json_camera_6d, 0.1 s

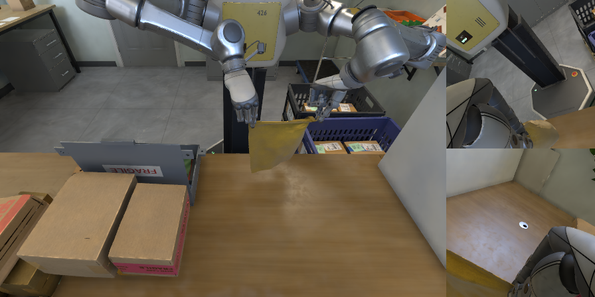R 82 -77 665, 18 69 70, 16 68 -71, 0, tips 17 43 136, 18 57 136, 7 49 68, -11 47 60. L 286 -94 678, -9 81 58, 37 57 -74, 0, tips 18 -46 135, 18 -57 136, 7 -48 68, -11 -46 60. Base. Camera 682, -1 -72 -69
{"right": {"position": [0.082, -0.077, 0.665], "rotation": [0.971, -0.240, -0.014, 0.159, 0.682, -0.714], "gripper": 0.000, "thumb": [0.017, 0.043, 0.136], "index": [0.018, 0.057, 0.136], "middle": [0.007, 0.049, 0.068], "ring": [-0.011, 0.047, 0.060]}, "left": {"position": [0.286, -0.094, 0.678], "rotation": [0.925, -0.151, 0.347, 0.369, 0.567, -0.736], "gripper": 0.000, "thumb": [0.018, -0.046, 0.135], "index": [0.018, -0.057, 0.136], "middle": [0.007, -0.048, 0.068], "ring": [-0.011, -0.046, 0.060]}, "base": [0.000, 0.000, 0.000]}

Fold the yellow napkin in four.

{"right": {"position": [0.081, -0.074, 0.662], "rotation": [0.969, -0.246, -0.007, 0.168, 0.682, -0.712], "gripper": 0.000, "thumb": [0.020, 0.067, 0.128], "index": [0.022, 0.036, 0.127], "middle": [0.007, 0.048, 0.067], "ring": [-0.011, 0.047, 0.060]}, "left": {"position": [0.283, -0.090, 0.674], "rotation": [0.921, -0.100, 0.377, 0.378, 0.464, -0.801], "gripper": 0.000, "thumb": [0.019, -0.063, 0.128], "index": [0.021, -0.039, 0.129], "middle": [0.007, -0.048, 0.068], "ring": [-0.011, -0.045, 0.061]}, "base": [0.000, 0.000, 0.000]}
